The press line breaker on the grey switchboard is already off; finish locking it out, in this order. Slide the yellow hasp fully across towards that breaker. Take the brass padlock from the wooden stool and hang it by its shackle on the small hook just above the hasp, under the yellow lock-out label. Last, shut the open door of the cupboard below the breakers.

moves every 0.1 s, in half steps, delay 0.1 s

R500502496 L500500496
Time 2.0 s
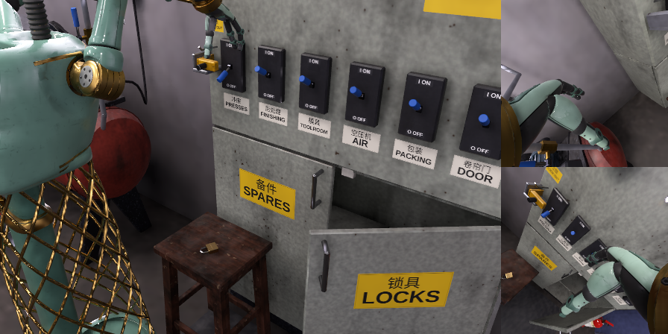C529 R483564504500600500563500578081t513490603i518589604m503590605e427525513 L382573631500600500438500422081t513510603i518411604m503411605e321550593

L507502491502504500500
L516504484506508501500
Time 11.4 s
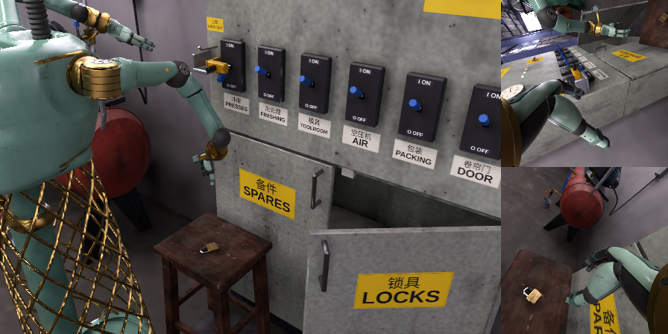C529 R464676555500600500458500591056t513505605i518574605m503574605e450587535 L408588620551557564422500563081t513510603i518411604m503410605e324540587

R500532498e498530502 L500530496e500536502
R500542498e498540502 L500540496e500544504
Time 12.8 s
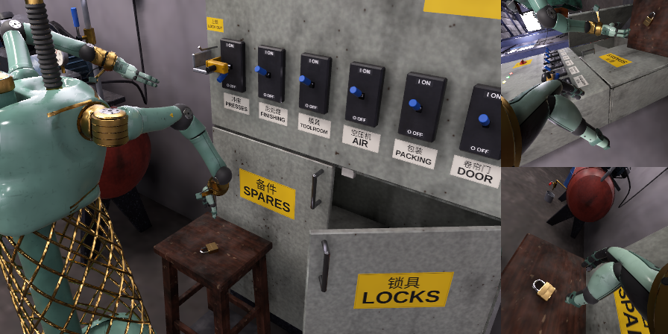C529 R464708555500600500458500591056t513505605i518574605m503574605e450618535 L409619620551557564422500563081t513510603i518411604m503410605e323571588

R500540498e498540502 L500540498e500544504
R500540498e498540502 L500538498e500542502
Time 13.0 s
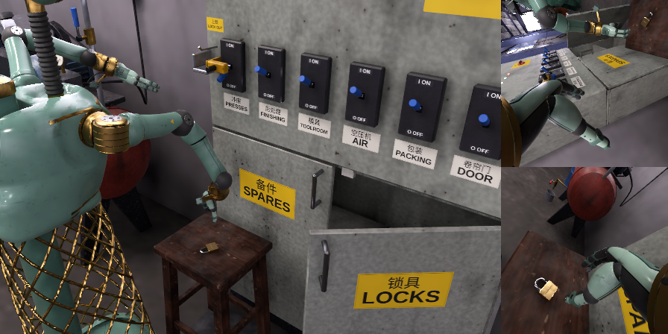C529 R464713555500600500458500591056t513505605i518574605m503574605e450625535 L409625619551557564422500563081t513510603i518411604m503410605e323578588

R500540498e498540502 L500540496e500542502
R500538498e498538502 L500540496e498542502
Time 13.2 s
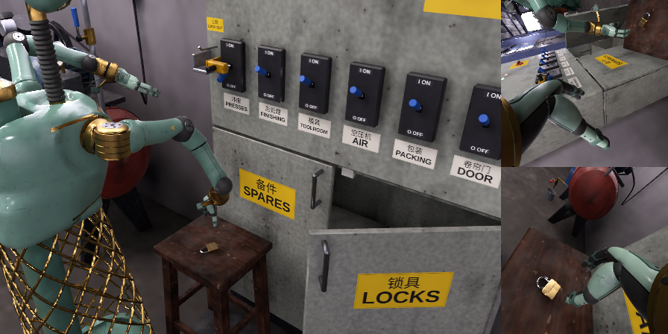C529 R464717555500600500458500591056t513505605i518574605m503574605e450627535 L409628620551557564422500563081t513510603i518411604m503410605e323580588

R500538498e498538502 L500538496e498542502
R500534498e498534504 L500532496e500538498
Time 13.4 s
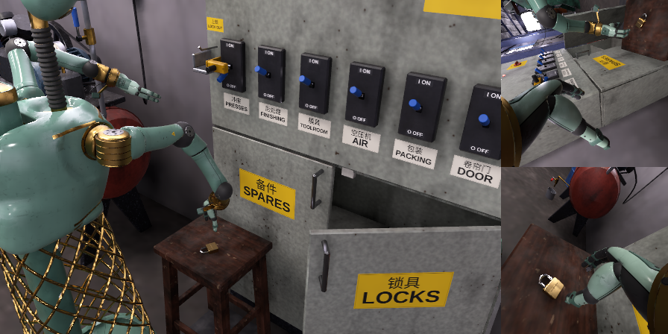C529 R464721555500600500458500591056t513505605i518574605m503574605e450632535 L409633620551557564422500563081t513510603i518411604m503410605e323584588

R500524498e497526506 L500524496e501530494
R498514498 L500512498e500518498
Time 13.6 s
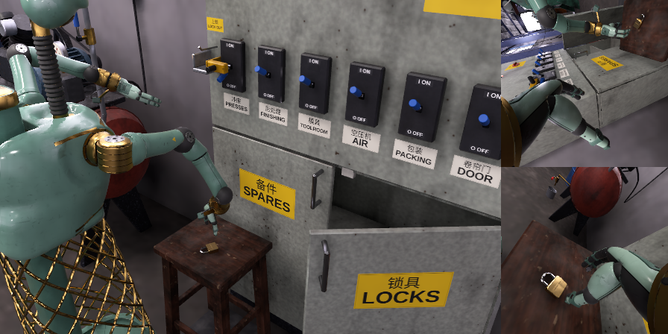C529 R464725555500600500458500591056t513505605i518574605m503574605e450637535 L409637619551557564422500563081t513510603i518411604m503410605e323589587

hold
R500502496
